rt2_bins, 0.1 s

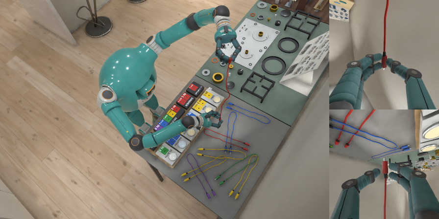R 637 82 125, 43 71 -55, -87 50 -3, 18, tips 0 -17 144, 12 18 145, -12 18 145. L 641 92 668, 64 -76 -8, 76 64 -1, 6, tips 0 12 145, 12 -12 147, -12 -11 146. Base. Camera 920 -520 1475, -38 30 -87, 78 61 -13

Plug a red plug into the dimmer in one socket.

0 128 128 128 128 128 128 214 128 121 131 128 132 129 128 132 129 128 128 128 128 128 128 255 128 128 128 128 128 128 128 128 128 128 128 128
